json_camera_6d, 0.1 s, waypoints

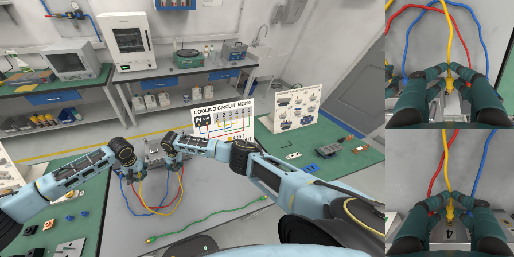R -98 211 717, 0 70 71, -95 21 -22, 0, tips 19 -6 132, 19 10 131, -19 13 130, -19 -12 130. L -260 227 622, 0 71 71, -96 20 -19, 1, tips 19 7 132, 19 -10 131, -19 -13 130, -19 13 130. Base. Camera 716, 0 -70 -72
{"right": {"position": [-0.098, 0.211, 0.717], "rotation": [0.304, 0.679, -0.669, -0.953, 0.213, -0.216], "gripper": 0.000, "thumb": [0.019, -0.006, 0.132], "index": [0.019, 0.010, 0.131], "middle": [-0.019, 0.013, 0.130], "ring": [-0.019, -0.012, 0.130]}, "left": {"position": [-0.260, 0.227, 0.622], "rotation": [0.277, 0.681, -0.678, -0.961, 0.198, -0.194], "gripper": 0.001, "thumb": [0.019, 0.007, 0.132], "index": [0.019, -0.010, 0.131], "middle": [-0.019, -0.013, 0.130], "ring": [-0.019, 0.013, 0.130]}, "base": [0.000, 0.000, 0.000]}

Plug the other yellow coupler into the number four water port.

{"right": {"position": [-0.099, 0.208, 0.720], "rotation": [0.300, 0.681, -0.668, -0.954, 0.211, -0.214], "gripper": 0.000, "thumb": [0.018, 0.022, 0.113], "index": [0.019, -0.029, 0.102], "middle": [-0.019, -0.024, 0.106], "ring": [-0.019, 0.024, 0.106]}, "left": {"position": [-0.260, 0.228, 0.622], "rotation": [0.277, 0.681, -0.678, -0.961, 0.198, -0.193], "gripper": 0.001, "thumb": [0.019, -0.022, 0.113], "index": [0.019, 0.029, 0.103], "middle": [-0.019, 0.023, 0.105], "ring": [-0.019, -0.023, 0.106]}, "base": [0.001, 0.000, -0.001]}
